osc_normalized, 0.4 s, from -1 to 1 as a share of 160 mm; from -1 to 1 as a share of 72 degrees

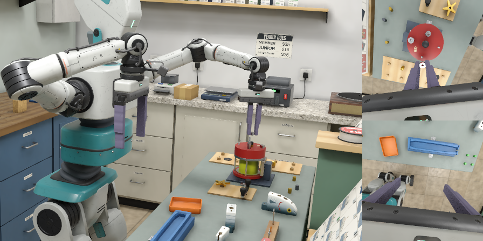R 320 -340 271, 0 0 -100, 0 -100 0, 128. L 542 304 170, 0 0 -100, -91 -41 0, 16. Base. Camera 877 -1585 654, -31 92 -23, 94 33 5

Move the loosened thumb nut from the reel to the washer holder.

[0.000, 0.000, 0.000, 0.000, 0.000, 0.000, -1.00, -0.153, 0.344, -0.116, -0.004, -0.005, -0.561, 0.88, 0.000, 0.000, 0.000]
